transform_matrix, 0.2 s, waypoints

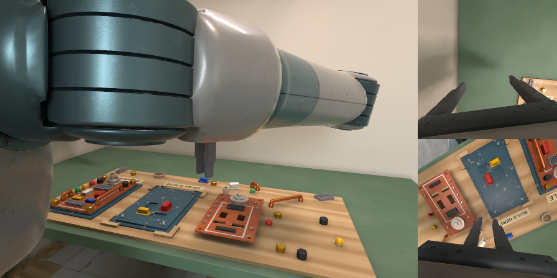R 587 -227 86, -1 0 -100, 70 71 0, 30. L 804 275 112, 0 0 -100, 8 -100 0, 128. Base. Camera -135 -332 328, 97 13 -20, 14 -99 3
right matrix: -0.714 0.700 -0.009 0.587 0.700 0.714 0.002 -0.227 0.008 -0.005 -1.000 0.086; gripper: 0.030
left matrix: 0.996 0.084 0.003 0.804 0.084 -0.996 0.001 0.275 0.003 0.000 -1.000 0.112; gripper: 0.128
base: 0.000 0.000 0.000

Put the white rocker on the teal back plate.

right matrix: -0.560 0.828 -0.001 0.636 0.828 0.560 -0.004 -0.276 -0.003 -0.003 -1.000 0.084
left matrix: 0.996 0.084 0.002 0.805 0.084 -0.996 0.000 0.276 0.002 0.000 -1.000 0.112
base: 0.000 0.000 0.001
